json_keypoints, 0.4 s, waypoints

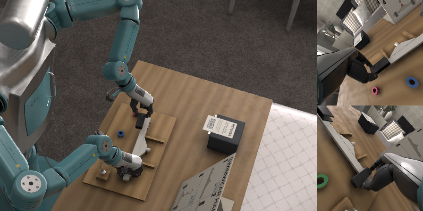R 534 -111 33, 0 1 -100, 94 35 1, 22, tips 16 20 124, 16 70 125, 7 45 63. L 495 133 80, -1 4 -100, -99 -13 0, 10, tips 15 -30 124, 16 -65 125, 6 -44 63. Base. Camera 848 -1117 1584, -15 65 -74, 95 29 6
{"right": {"points": [533.8, -112.4, 153.2, 514.2, -118.1, 33.1, 553.7, -103.6, 33.3], "thumb": [16.0, 20.4, 124.4], "index": [15.8, 70.0, 125.3], "middle": [6.7, 44.9, 62.8]}, "left": {"points": [495.6, 128.4, 199.6, 480.2, 130.8, 79.7, 509.7, 134.7, 79.6], "thumb": [15.3, -30.1, 124.4], "index": [15.8, -65.3, 125.4], "middle": [6.4, -44.3, 62.9]}, "base": [0.0, 0.0, 0.000]}

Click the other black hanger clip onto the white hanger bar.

{"right": {"points": [533.9, -112.4, 151.7, 521.1, -115.7, 31.7, 546.4, -106.4, 31.8], "thumb": [18.3, 39.5, 120.3], "index": [17.8, 52.0, 120.4], "middle": [6.7, 45.0, 62.7]}, "left": {"points": [529.6, 129.0, 205.8, 522.8, 137.3, 85.9, 540.5, 128.1, 85.9], "thumb": [17.2, -47.7, 119.2], "index": [18.1, -47.6, 120.0], "middle": [6.4, -44.3, 62.8]}, "base": [-0.1, 0.0, 0.000]}
